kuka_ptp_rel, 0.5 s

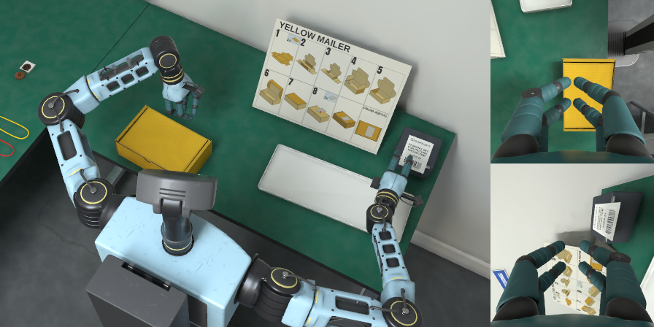R joints 59 77 -76 107 -21 -28 -76, 636 -364 172, 99 5 -15, -14 -1 -99, 20, tips 18 -18 131, 19 18 131, -19 17 131, -19 -18 131. L joints 87 58 -69 99 103 -99 39, 474 225 206, -2 -26 -97, -100 8 0, 3, tips 19 9 131, 19 -9 131, -19 -9 131, -19 9 131. Torso joints 617. Base. Camera -416 -348 1692, 47 20 -86, 46 -89 4

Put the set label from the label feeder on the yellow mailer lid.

R: PTP_REL {A1 -0.07, A2 -0.11, A3 0.05, A4 0.05, A5 -0.27, A6 -0.19, A7 0.08}
L: PTP_REL {A1 -0.05, A2 0.15, A3 0.03, A4 0.01, A5 0.04, A6 0.02, A7 -0.13}
L: GRIP(3.1)
SET_base({forward 4.8, left -39.8, turn_left 0.03})
